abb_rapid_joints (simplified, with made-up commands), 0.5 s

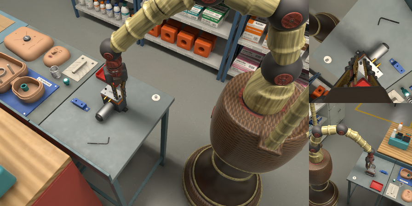R joints -13 16 50 70 0 43 -115, 620 140 114, 0 0 -100, 79 62 0, 16. Torso joints 290. Base. Camera 198 716 1017, 23 -54 -81, -92 -39 -1
MoveAbsJ [-13.3,16.2,50.5,69.8,-0.1,43.0,-114.7], v10, fine, tool0;
g_MoveTo 15.9;
Set_torso [290.1];
Set_base [0.0,0.0,0.0];

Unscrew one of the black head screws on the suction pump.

MoveAbsJ [-13.2,17.6,49.2,69.4,0.0,43.1,-47.9], v20, fine, tool0;
Set_base [-0.1,0.0,0.0];
